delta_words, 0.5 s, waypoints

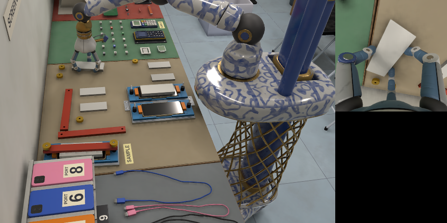R -289 875 1268, 0 100 0, 2 0 -100, 67, tips 0 -46 147, 34 21 146, -33 21 146. Base. Camera 892, 4 66 75, 100 -7 0

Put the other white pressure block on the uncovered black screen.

R right 25 up 45 near 21 ccw 1 close 15t500512498i497491499m505492499 B500500500
